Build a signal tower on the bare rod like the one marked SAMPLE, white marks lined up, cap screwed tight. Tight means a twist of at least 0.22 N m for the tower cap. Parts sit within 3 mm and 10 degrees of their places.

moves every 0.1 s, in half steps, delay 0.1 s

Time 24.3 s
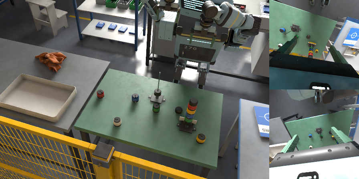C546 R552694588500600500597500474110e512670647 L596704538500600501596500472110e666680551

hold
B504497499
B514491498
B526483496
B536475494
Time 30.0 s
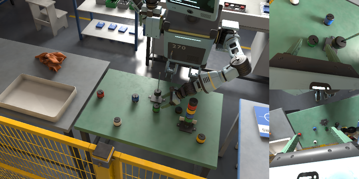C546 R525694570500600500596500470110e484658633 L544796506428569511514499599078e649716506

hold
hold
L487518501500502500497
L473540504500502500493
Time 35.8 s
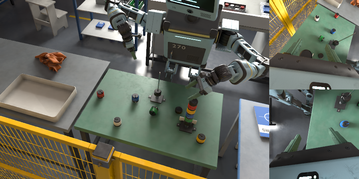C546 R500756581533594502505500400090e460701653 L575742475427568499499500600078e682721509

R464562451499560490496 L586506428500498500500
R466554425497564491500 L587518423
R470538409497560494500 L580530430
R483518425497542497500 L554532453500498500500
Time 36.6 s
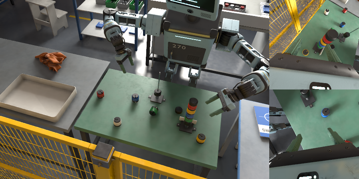C546 R490769558534591478446500416086e455719646 L600750454427568498497500600078e690727512

R498498460500514500500e504598452 L516524485
R496498459500514500500e505564453 L517526486
R494494439500522500500e507560435 L519548485
R491490411499530501500 L520580483501498499500
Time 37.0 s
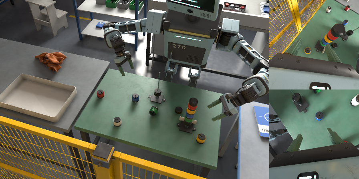C546 R489769549532591474436500423083e455741636 L603756451427568497497500600078e690729513

R495488388499536501497 L517602483
R496488375500542503500 L513610487
R505496376506550506500 L510616493
R517510383514556509500 L509610494
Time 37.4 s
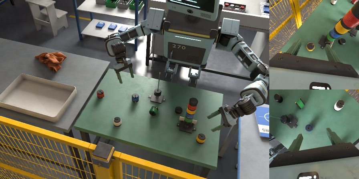C546 R488767525523591467417501445080e459752613 L607778448427568498496499600078e690738514

R535526399521558510500e547490376 L506592494
R553542423528556512500e544470390 L504568496
R566554447534554512500e548462400 L504542499
R574564464540552506497e556464406
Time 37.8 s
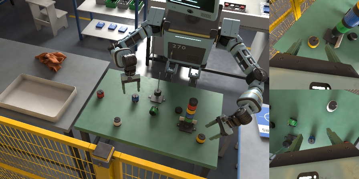C546 R497774505505598479401501484080e469750585 L608796447427568497496500600078e686747515

R581566471541550502500e563466410 L500502500
R585568476542550498500e573472415
R585562476540548495500e585484423
R582556476535546491500e594500433
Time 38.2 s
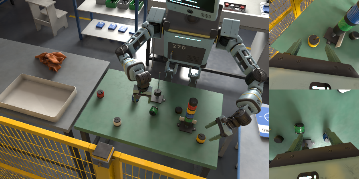C546 R515788499503599511402500521077e483744566 L608798447427568497496500600078e686748515

R572550480531540489500e590512449
R555538485523530489500
R534524492513518493500
R513508496
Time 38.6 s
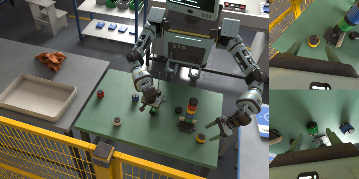C546 R529798495515594530411500546077e501745554 L608798447427568497496500600078e686748515

R501502499500502500500
hold
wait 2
R504518504
R508538511500498500493
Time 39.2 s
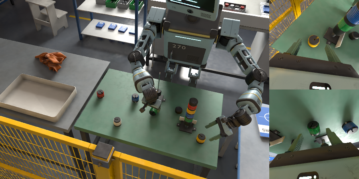C546 R530799494516594530412500548077e504745553 L608797447427568497496500600078e686748515

R510554516
R513558516500498500489
R511550514
R507536510
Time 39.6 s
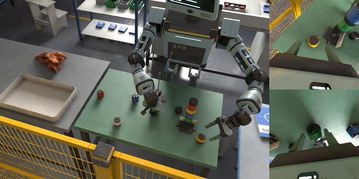C546 R532809497516594530412500547062e504750555 L608797447427568497496500600078e686748515

R503518506
hold
hold
R499500499500500500473
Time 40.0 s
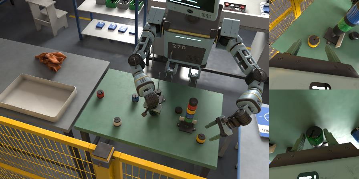C546 R533814499516594530412500547062e504753555 L608797447427568497496500600078e686748515

hold
hold
hold
hold
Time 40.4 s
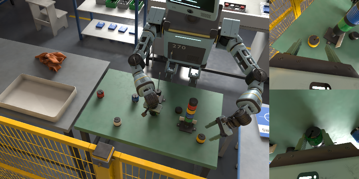C546 R533814499516594530412500547047e504753555 L608797447427568497496500600078e686748515

hold
R500474500499498499500
R497448500496494501500
R489426500484482507500
R482418501474468511500
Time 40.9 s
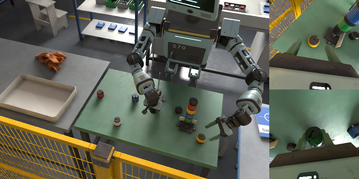C546 R533806498514595528410500543047e502751556 L608797447427568497496500600078e686748515

R473418498464458512500
R473428498459454509500
R475432497457452505500
R477432497458452502500
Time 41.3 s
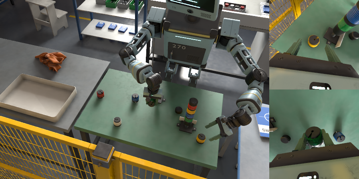C546 R527789498501600501401500513047e489743561 L608797447427568497496500600078e686748515

R482432501456452498500
R484434510455452494500
R487438521456452489500
R488440531458452485500
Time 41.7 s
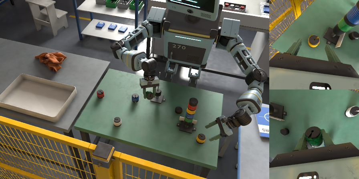C546 R523774499507595469403500477047e474739573 L608797447427568497496500600078e686748515

R492442544459452481500
R495446555461452477500
R498450566462452473500
R499452576465450470500
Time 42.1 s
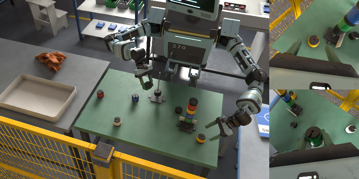C546 R522762510535578448417500444047e461740594 L608797447427568497496500600078e686748515

R500454583471452467500
R499452585474454464500
R499454585475454463500
R497456578479458464500
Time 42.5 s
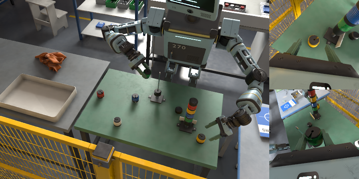C546 R521751528568555451442500419047e454738621 L608797447427568497496500600078e686748515

R496464562485466470500
R497474545490474476500
R498486524496486484500
hold
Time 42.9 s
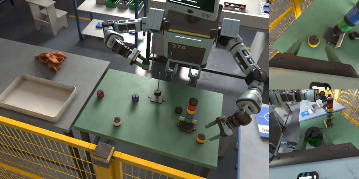C546 R521745540586535464461500408047e453735633 L608797447427568497496500600078e686748515

hold
R500500500
R503500500
R520500492
R541502482
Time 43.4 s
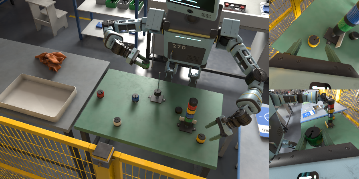C546 R521744540587534464462500408047e453735634 L608797447427568497496500600078e686748515

R557502475
R563502473499500501500
R564502471
R563504473
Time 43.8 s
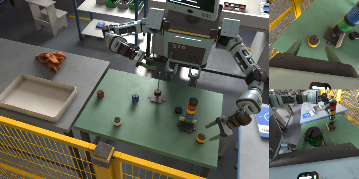C546 R532745536587534464462500408047e454742624 L608797447427568497496500600078e686748515

R551510478
R537520484e507512470
R520526492
R506526497
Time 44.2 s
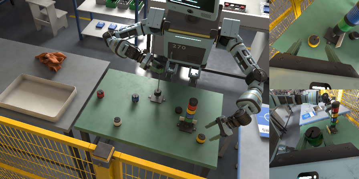C546 R543747530587534464462500408047e457746614 L608797447427568497496500600078e686748515

R499518501
R499510501
hold
hold
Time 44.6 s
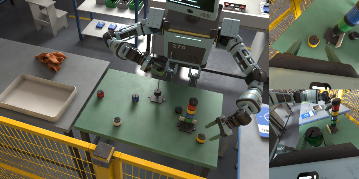C546 R544751530587534464462500408047e457748614 L608797447427568497496500600078e686748515

hold
Re496484499
Re490468501
Re492460497
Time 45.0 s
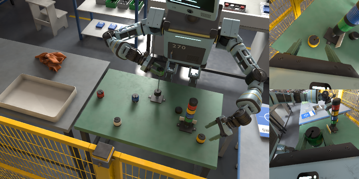C546 R544751530587534464462500408047e456746614 L608797447427568497496500600078e686748515

Re493462498
Re493464498
Re494466497
Re494468500
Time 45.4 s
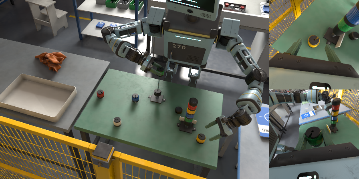C546 R544751530587534464462500408047e455738614 L608797447427568497496500600078e686748515

Re497466497
Re497468497
Re497470497
R500500500e499470496
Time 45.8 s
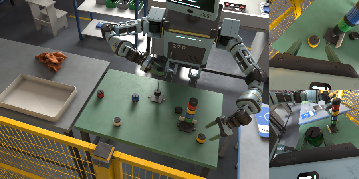C546 R544751530587534464462500408047e454731614 L608797447427568497496500600078e686748515

Re500468494
R500500500e500472497
Re501472496
Re500470497
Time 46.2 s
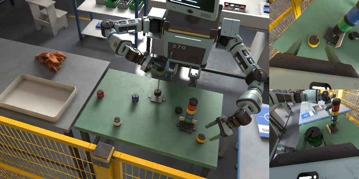C546 R544751530587534464462500408047e453725614 L608797447427568497496500600078e686748515

Re500472497
R499510501e503484494
R499534501e500502497
R499564501500504500500
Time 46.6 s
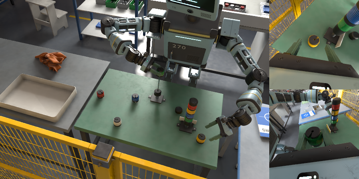C546 R544753530587534464462499408047e454719613 L608797447427568497496500600078e686748515

R500586500501512499500
R501594499500524500500
R500590497500540500500
R499578496500552500500
